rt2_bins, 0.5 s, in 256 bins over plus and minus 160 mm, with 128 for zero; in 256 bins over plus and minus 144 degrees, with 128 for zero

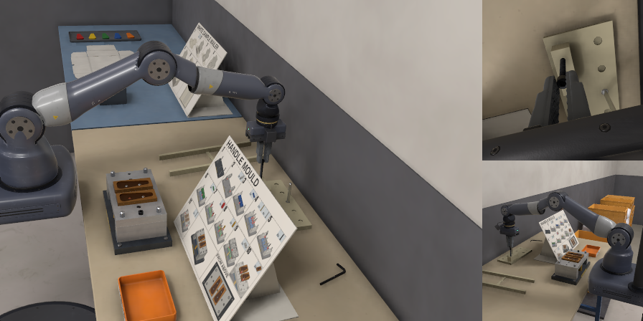R 725 -21 121, 0 0 -100, 100 2 0, 11. Base. Camera 159 -1294 899, 32 81 -49, 94 -32 7

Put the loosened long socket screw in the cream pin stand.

0 128 128 119 128 128 128 255 128 128 128
